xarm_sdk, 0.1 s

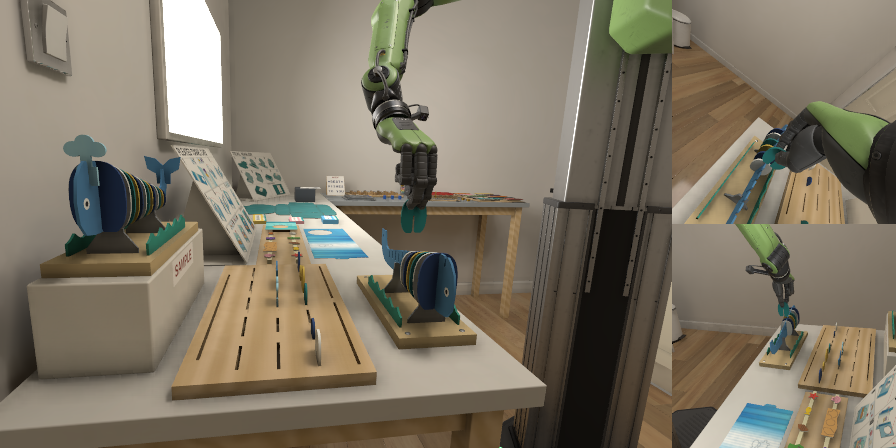R 317 -463 186, 7 5 -100, 88 47 8, 0, tips 16 41 123, 21 55 124, 4 53 124, -10 40 66. Base. Camera 904 -457 250, -96 -22 -18, -23 97 3
arm.set_servo_cartesian([316.7, -463.0, 186.1, 175.2, -0.9, 118.4])
arm.set_gripper_position(0)
arm.move_thumb(15.5, 40.7, 123.4)
arm.move_index(21.3, 54.9, 124.2)
arm.move_middle(4.1, 53.4, 124.1)
arm.move_ring(-9.8, 40.3, 66.2)
base.move(0.0, 0.0, 0.0)

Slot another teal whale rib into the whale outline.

arm.set_servo_cartesian([315.7, -462.8, 164.2, 175.2, -0.9, 118.4])
arm.move_thumb(16.0, 51.0, 119.8)
arm.move_index(20.9, 50.0, 122.4)
arm.move_middle(4.4, 49.2, 122.0)
arm.move_ring(-9.8, 40.3, 66.3)
